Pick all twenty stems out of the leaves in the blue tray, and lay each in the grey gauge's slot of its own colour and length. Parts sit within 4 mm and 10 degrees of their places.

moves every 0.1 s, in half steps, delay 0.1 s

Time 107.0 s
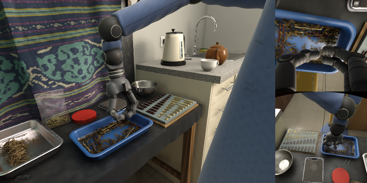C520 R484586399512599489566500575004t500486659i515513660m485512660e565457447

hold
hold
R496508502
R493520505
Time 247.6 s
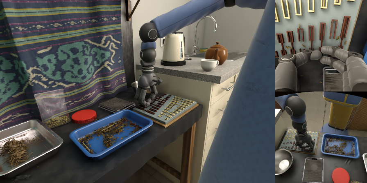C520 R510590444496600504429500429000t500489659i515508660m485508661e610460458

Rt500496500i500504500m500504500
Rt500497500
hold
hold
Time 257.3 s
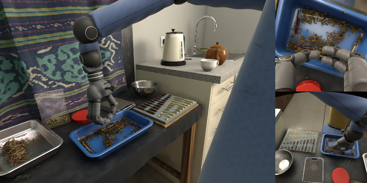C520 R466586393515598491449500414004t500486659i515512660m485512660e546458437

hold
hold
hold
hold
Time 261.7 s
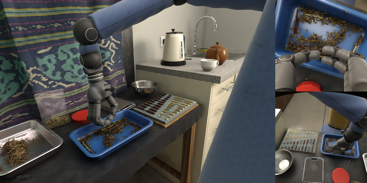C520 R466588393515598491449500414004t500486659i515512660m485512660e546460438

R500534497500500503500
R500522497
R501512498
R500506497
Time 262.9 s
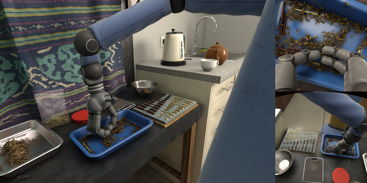C520 R466596387514599491449500414003t500486659i515512660m485511659e543467438

R497500459t500500501e480504487
R497500459t500500501m500503503e482512491
R498500468
R497500478m500504503
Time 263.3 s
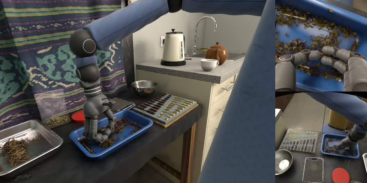C520 R465596379514599492449500414003t500486659i515512660m485511659e539466435

R492500491
R484500500
R486502504m500504502
R492498501m500501500
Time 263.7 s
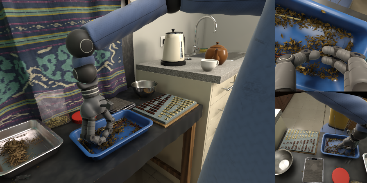C520 R464596377514599491449500414004t500486659i515512660m485512660e538467434

R497486500
R498472499500494500500m500499499
R497466495502472501500m500498499
R494468488503448505500
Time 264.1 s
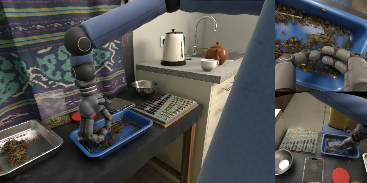C520 R462594378514599491451499413005t500486659i515512660m485514661e537465433

R492478484504428508500e478448467
R491486483503416510500e479448466
R491490483501412508500e484456472
R491490485498412509500e493460479
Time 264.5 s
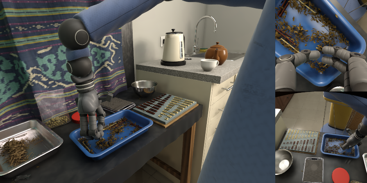C520 R461589376511599500496500400004t500486659i515512660m485513660e534455427

R491490485497412510500e501462486
R493492487495412509500e506468492
R493490487494418508500
R494492488495428506500
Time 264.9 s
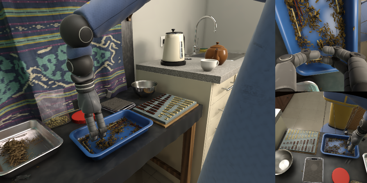C520 R459588373503600503557501418004t500486659i515512660m485513660e533446423

R495492493496448505500
R497494495496468502500
R498498496497484500500
hold
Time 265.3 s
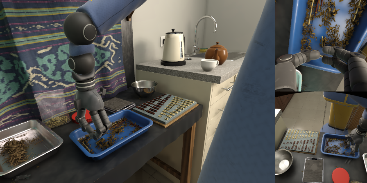C520 R457586372499600500585501447004t500486659i515512660m485513660e534443423

R500498497
hold
hold
hold
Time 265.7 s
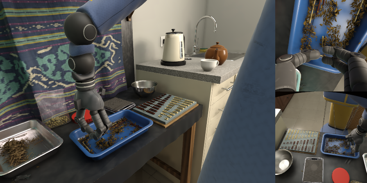C520 R457586371499600500586500449004t500486659i515512660m485513660e534443423

hold
hold
hold
hold
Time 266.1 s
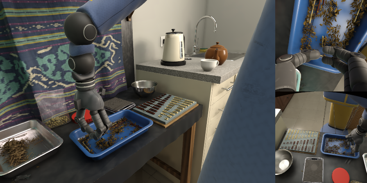C520 R457586371499600500586500449004t500486659i515512660m485513660e534443423

hold
hold
hold
hold
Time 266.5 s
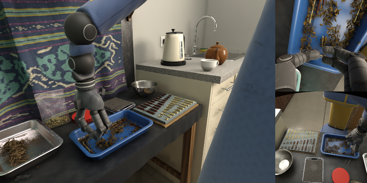C520 R457586371499600500586500449004t500486659i515512660m485513660e534443423

hold
hold
hold
hold
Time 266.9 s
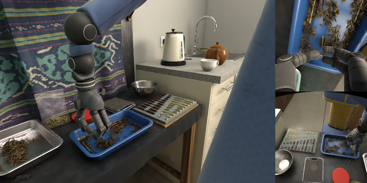C520 R457586371499600500586500449004t500486659i515512660m485513660e534443423

hold
hold
hold
hold
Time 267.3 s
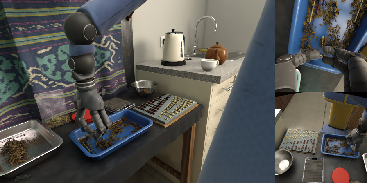C520 R457586371499600500586500449004t500486659i515512660m485513660e534443423

hold
hold
R508508506
R513520516502502501500
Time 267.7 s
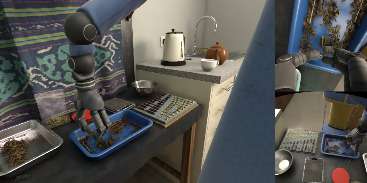C520 R457586371499600500586500449004t500486659i515512660m485513660e534443423

R516536518502504501500e508522516
R513546516e502530514
R508540509e499528512
R502522501e496518505
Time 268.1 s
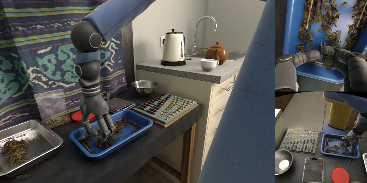C520 R460594375499600500585501448004t500486659i515512660m485513660e535447426

R501510498
R500506497
hold
hold
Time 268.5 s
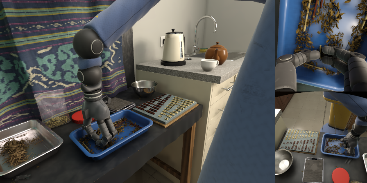C520 R461597376499600501585501448004t500486659i515512660m485512660e535449426

Rt500504500i500497501m500496500
Rt500505500i500496501m500495500
Rt500505500i500496501
Rt500501500i500495500m500495500
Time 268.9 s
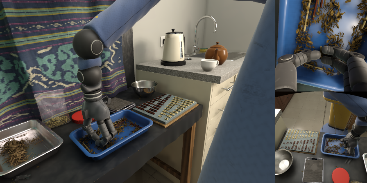C520 R461597376499600501585501448000t500489659i515510660m485510660e535449426

Rt500499500i500495500m500500499
Rt500502499i500498499m500498499
Rt500504497i500498498m500497498
Rt500506497i500497497m500496498
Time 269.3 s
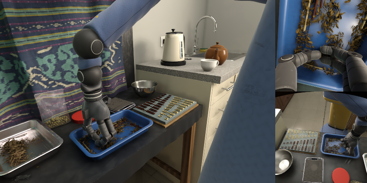C520 R461597375499600501585501448000t500489659i515508661m485508660e535449426

hold
R501496498i500497498
R501482498t500504498m500497499
R503464500
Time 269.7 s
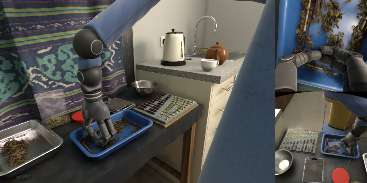C520 R461597376499600501585501448000t500490659i515509660m485509660e535449426

R513442506500492500500i500497499
R532432515500480500500t500503499
R567444532500460500500i500498499m500498499e570440522
R597470545500442500500e587448532
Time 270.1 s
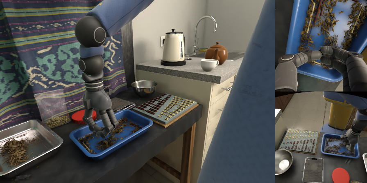C520 R464587377499600501589502454000t500490659i515509661m485509661e541441427

R609482555498432499500e597454535
R609488555500432497500e596460533
R610492554500432497500e595466529
R609498552501432498500t500502498e595474529
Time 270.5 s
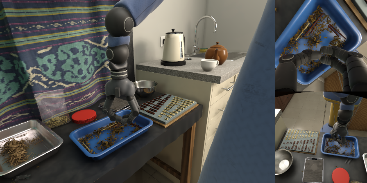C520 R485582388498600500600502497000t500490659i515509661m485509661e560430434

R609504552501434498500e595482529
R609510552502434497500e596498533
R597512548501438498500e604528546
R585512541500446497500e608554554
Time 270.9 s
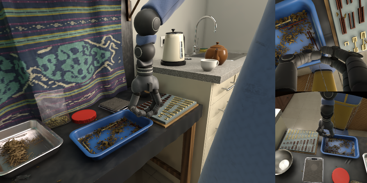C520 R506583398499600500592501539000t500490659i515509661m485509661e581426440

R563508529501462498500e587556545
R539506518501476498500e553532524
R515502507501488498500e519512508
R501498498e503506502
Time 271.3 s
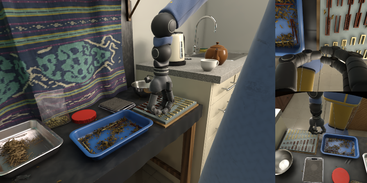C520 R523586407499600500572501569000t500490659i515509660m485509661e600434448

R500496497501500498500e499506502
hold
hold
hold
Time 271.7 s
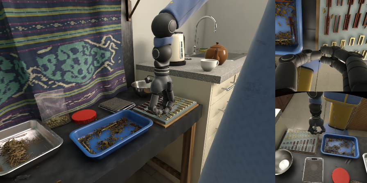C520 R524586407499600501571500571000t500490659i515509660m485509661e600435449

hold
hold
hold
hold
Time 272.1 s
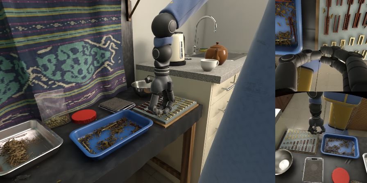C520 R524586407500600501571500571000t500490659i515509660m485509661e600435449

hold
hold
hold
hold
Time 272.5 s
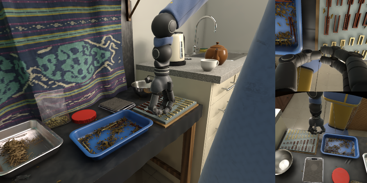C520 R524586407500600501571500571000t500490659i515509660m485509660e600435449

hold
hold
hold
hold
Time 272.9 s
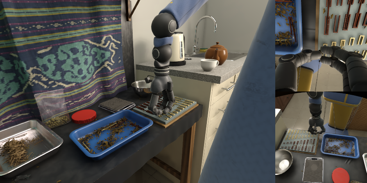C520 R524586407500600501571500571000t500490659i515509660m485509661e600435449

hold
hold
hold
hold
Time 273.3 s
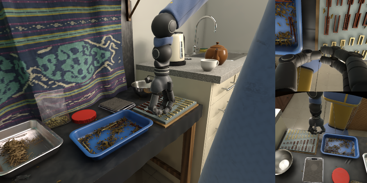C520 R524586407500600501571500571000t500490659i515509660m485509660e600435449

hold
hold
hold
hold
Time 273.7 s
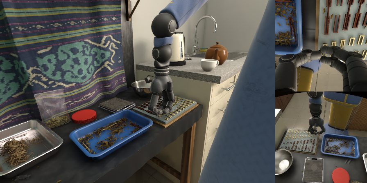C520 R524586407500600501571500571000t500490659i515509660m485509661e600435449

hold
hold
R506502502
R511508506
R512518507498500499500e525540520
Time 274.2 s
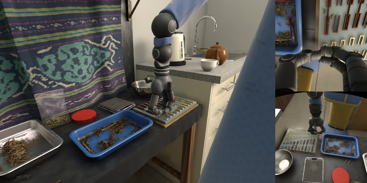C520 R524586408500600501571500571000t500490659i515509660m485509660e600435449

R509524505e525560527
R506522502e518550522
R501510498
R500502497
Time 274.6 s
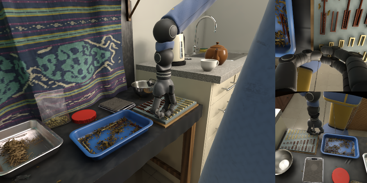C520 R526590409500600500571500571000t500490659i515509660m485509661e604443453

hold
R500498497
hold
hold
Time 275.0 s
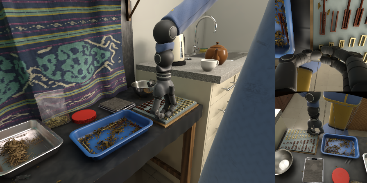C520 R526591409500600500571500571000t500490659i515509660m485509661e604444453

hold
hold
hold
hold
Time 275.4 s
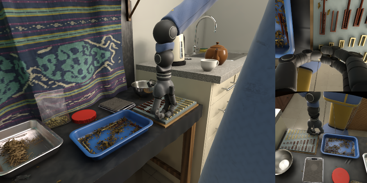C520 R526591409500600500571500571000t500490659i515509660m485509660e604444453

hold
hold
hold
hold
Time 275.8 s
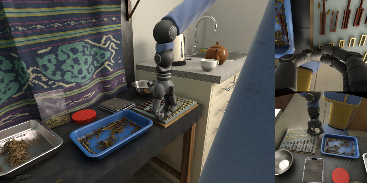C520 R526591409500600500571500571000t500490659i515509660m485509660e604444453

hold
hold
hold
hold
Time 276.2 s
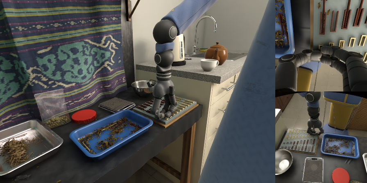C520 R526591409500600500571500571000t500490659i515509660m485509660e604444453

hold
hold
hold
hold
hold
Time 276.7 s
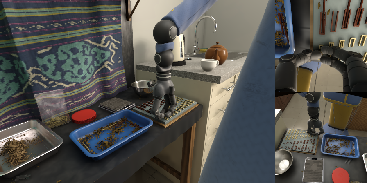C520 R526591409500600500571500571000t500490659i515509660m485509660e604444453

hold
hold
Rt500502499
Rt500500499i500500499m500500499
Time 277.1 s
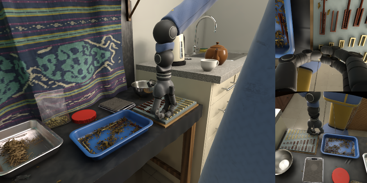C520 R526591409500600500571500571000t500490659i515509660m485509660e604444453

Rt500498499i500503499m500503499
Rt500497500i500504500m500504500
Rt500497500
hold
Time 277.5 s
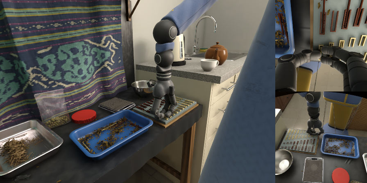C520 R526591409500600500571500571000t500488658i515511660m485511660e604444453

hold
hold
hold
hold
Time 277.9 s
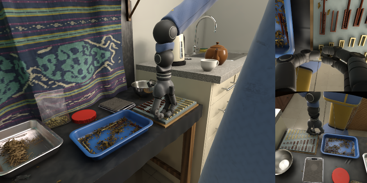C520 R526591409500600500571500571004t500486658i515512660m485512660e604444453

hold
hold
hold
hold
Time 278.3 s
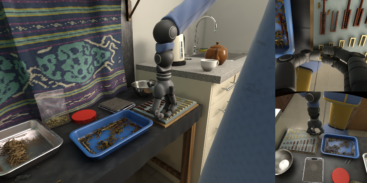C520 R526591409500600500571500571004t500486658i515512660m485512660e604444453

hold
hold
hold
hold
